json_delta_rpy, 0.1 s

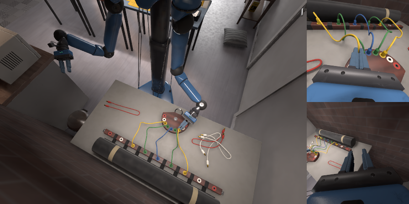R 511 -371 373, 74 52 -42, 57 -82 0, 27. L 453 431 74, 86 -32 -39, -35 -94 -1, 4. Base. Camera 775 379 1080, -38 -20 -90, -43 90 -1

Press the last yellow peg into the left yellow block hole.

{"left": {"position": {"x": 0.0, "y": -0.2, "z": 1.0}, "grip": 0.00}}
